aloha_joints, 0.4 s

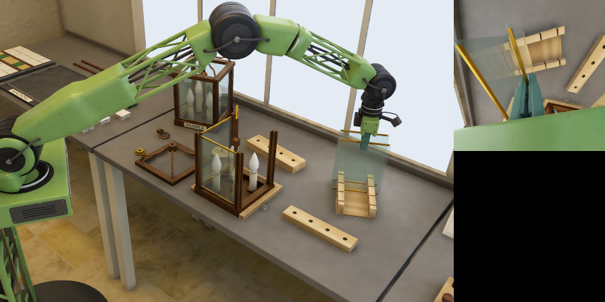R joints 10 59 58 2 62 18, 1093 -174 184, 1 2 -100, -48 -87 -3, 2. Torso joints 678. Base. Camera 258 -1290 1029, 27 80 -54, 95 -31 2
[0.172, 1.027, 1.019, 0.026, 1.084, 0.322, 0.02, 0.678, 0.000, 0.000, 0.000]

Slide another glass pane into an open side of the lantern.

[0.171, 1.004, 0.997, 0.024, 1.130, 0.326, 0.00, 0.678, 0.000, 0.000, 0.000]
